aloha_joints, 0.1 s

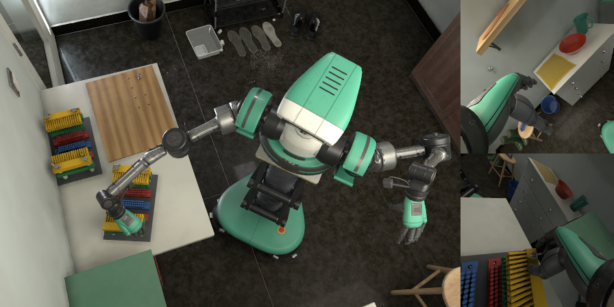R joints 76 46 -79 27 122 -87 -103, 538 -442 143, 0 0 -100, 20 98 0, 26, tips 15 18 125, 15 75 125, 7 44 74, -10 40 66, -22 40 59. L joints 93 129 -34 139 109 -98 44, 197 401 482, 1 0 -100, -87 -50 -1, 96, tips 15 12 123, 21 -106 124, 4 -106 125, -13 -107 122, -28 -104 102. Torso joints 333. Base. Camera 783 -35 1766, -40 -12 -91, -43 90 7
[1.619, 2.255, -0.592, 2.434, 1.896, -1.706, 0.773, 1.00, 0.015, 0.012, 0.123, 0.021, -0.106, 0.124, 0.004, -0.106, 0.125, -0.013, -0.107, 0.122, -0.028, -0.104, 0.102, 1.334, 0.802, -1.380, 0.469, 2.133, -1.516, -1.795, 0.27, 0.015, 0.018, 0.125, 0.015, 0.075, 0.125, 0.007, 0.044, 0.074, -0.010, 0.040, 0.066, -0.022, 0.040, 0.059, 0.333, 0.000, 0.000, 0.000]

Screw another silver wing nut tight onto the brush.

[1.616, 2.253, -0.590, 2.433, 1.896, -1.707, 0.775, 1.00, 0.015, 0.012, 0.123, 0.021, -0.106, 0.124, 0.004, -0.106, 0.125, -0.013, -0.107, 0.122, -0.028, -0.104, 0.102, 1.332, 0.799, -1.379, 0.459, 2.135, -1.518, -1.801, 0.12, 0.015, 0.030, 0.125, 0.015, 0.063, 0.125, 0.007, 0.044, 0.074, -0.010, 0.040, 0.065, -0.021, 0.040, 0.059, 0.333, 0.000, 0.000, 0.000]
